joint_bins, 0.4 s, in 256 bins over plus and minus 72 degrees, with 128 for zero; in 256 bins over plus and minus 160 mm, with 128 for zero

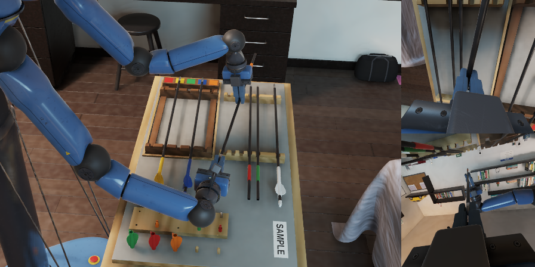R joints 6 25 48 91 -87 74, 589 -42 174, 15 99 0, -99 15 2, 8. L joints 9 32 77 3 -100 -108, 642 299 174, 15 -2 -99, -98 15 -15, 8. Torso joints 793. Base. Camera 626 -1285 1229, -6 79 -61, 100 9 1

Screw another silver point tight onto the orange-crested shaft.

128 128 128 128 128 213 0 128 128 128 128 128 128 0 128 128 128 128
